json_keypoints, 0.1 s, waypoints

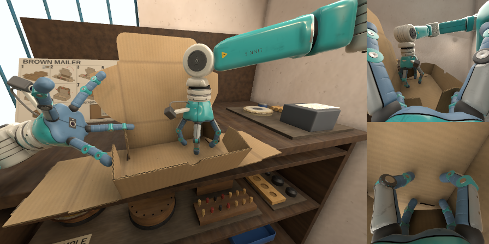R 499 -75 15, 1 -1 -100, 97 -23 1, 67, tips 0 -39 123, 36 0 123, 0 41 123, -40 0 123. L 415 113 136, -3 -95 30, -75 22 63, 126, tips 0 94 108, 94 0 110, 0 -91 113, -91 0 113. Base. Head -5 21. Camera 168 -7 204, 93 -7 -35, -8 -100 0
{"right": {"points": [498.4, -73.8, 134.9, 457.2, -64.8, 14.5, 541.6, -84.7, 15.3], "thumb": [0.0, -39.4, 123.0], "index": [36.1, 0.0, 122.5], "middle": [0.0, 40.7, 123.0], "ring": [-39.7, 0.0, 123.1]}, "left": {"points": [418.1, 227.1, 100.0, 359.9, 128.9, 181.9, 469.1, 96.5, 90.4], "thumb": [0.0, 93.7, 108.1], "index": [93.8, 0.0, 109.9], "middle": [0.0, -90.7, 113.2], "ring": [-90.7, 0.0, 113.3]}, "base": [0.0, 0.0, 0.000], "head": [-0.080, 0.358]}

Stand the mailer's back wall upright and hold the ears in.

{"right": {"points": [500.4, -76.2, 120.6, 454.8, -66.2, 0.3, 546.9, -87.5, 0.8], "thumb": [0.0, -41.5, 123.3], "index": [44.0, 0.0, 123.5], "middle": [0.0, 47.0, 123.1], "ring": [-47.6, 0.0, 125.9]}, "left": {"points": [414.2, 225.9, 96.0, 376.6, 125.9, 187.3, 470.9, 98.5, 79.0], "thumb": [0.0, 93.6, 108.2], "index": [94.3, 0.0, 108.7], "middle": [0.0, -103.9, 93.4], "ring": [-93.9, 0.0, 108.8]}, "base": [0.0, 0.0, 0.001], "head": [-0.080, 0.362]}
